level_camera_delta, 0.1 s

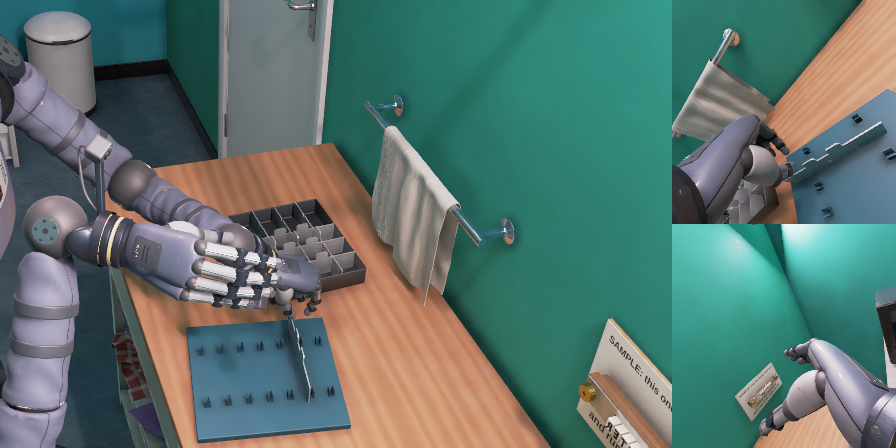R -48 691 857, 85 33 41, 51 -29 -81, 96, tips 15 -12 123, 21 106 124, 4 106 125, -13 107 122, -28 104 102. L 29 1121 1235, 7 98 20, -96 12 -26, 4, tips 15 -33 125, 16 -61 126, 6 -44 74, -10 -41 66, -22 -39 59. Base. Camera 1227, 5 60 80, 100 -8 0

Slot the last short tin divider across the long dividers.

R500500501500500500500 L500509485501493500501t500500500i500500500m500500500r500500500l500500500 B500500500
